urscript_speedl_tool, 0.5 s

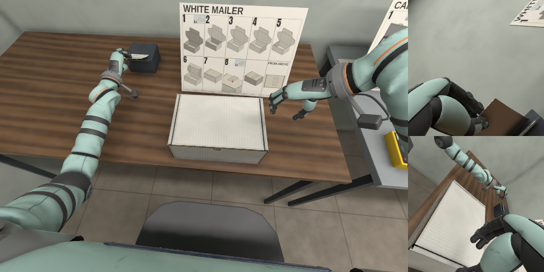R 194 351 252, 0 100 5, -91 -2 41, 40, tips 13 13 105, 18 66 106, 4 66 106. L -291 438 573, 9 50 86, -5 86 -50, 0, tips 13 -34 103, 19 -42 105, 4 -42 105. Base. Head 6 54. Camera 568, -1 88 47, 100 1 0

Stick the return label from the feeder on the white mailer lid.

speedl(in_tool([0.000, 0.000, 0.000, 0.00, 0.00, 0.00]), a=5) # right
rq_move(126) # right
set_thumb([0.000, 0.000, 0.000]) # right
set_index([0.000, 0.000, 0.000]) # right
set_middle([0.000, 0.000, 0.000]) # right
speedl(in_tool([0.005, -0.031, -0.033, 0.00, 0.00, 0.00]), a=5) # left
rq_move(255) # left
set_thumb([0.000, 0.003, 0.001]) # left
set_index([0.000, 0.000, 0.000]) # left
set_middle([0.000, 0.000, 0.000]) # left
set_base([0.000, 0.000, 0.000])
set_head([0.00, 0.00])
